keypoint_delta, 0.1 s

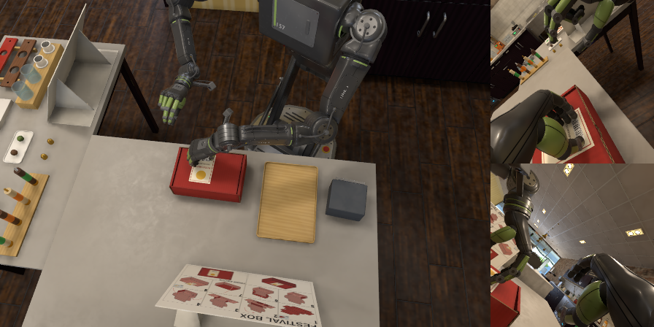R -303 1066 688, -33 45 -83, -2 -88 -47, 52, tips 14 13 125, 23 80 126, 6 80 125, -10 40 66, -21 39 60. L -188 1143 582, 0 100 0, 99 0 -14, 31, tips 15 -24 125, 21 -70 125, 4 -70 125, -12 -70 122, -28 -73 109. Base. Camera 2011, -3 90 43, 100 4 0

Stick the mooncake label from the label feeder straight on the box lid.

R501500500499503503499495499t500500500i500500500m500500500r500500500l500500500 L501508501500500499500500499t500500500i500500500m500500500l500500500 B500500500
